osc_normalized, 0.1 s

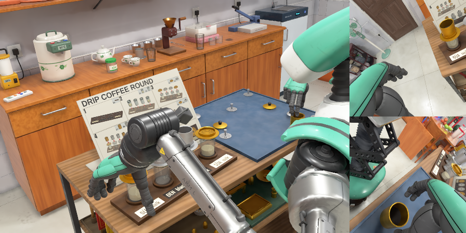R 305 -423 95, 0 -1 -100, -2 100 -1, 66, tips 15 6 125, 24 88 126, 7 88 125, -10 40 66, -21 39 59. L 349 447 243, 0 0 -100, -100 1 0, 96, tips 15 12 123, 21 -106 124, 4 -106 125, -13 -107 122, -28 -104 102. Base. Camera -84 818 685, 56 -70 -43, -80 -60 -7

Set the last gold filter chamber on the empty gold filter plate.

[0.003, 0.002, -0.050, 0.000, 0.000, 0.000, -0.32, 0.000, 0.014, 0.000, 0.000, -0.014, 0.000, 0.000, -0.020, 0.000, 0.000, 0.000, 0.000, 0.000, 0.000, 0.000, 0.000, 0.000, 0.000, 0.000, 0.000, 0.000, -1.00, 0.000, 0.000, 0.000, 0.000, 0.000, 0.000, 0.000, 0.000, 0.000, 0.000, 0.000, 0.000, 0.000, 0.000, 0.000, 0.000, 0.000, 0.000]
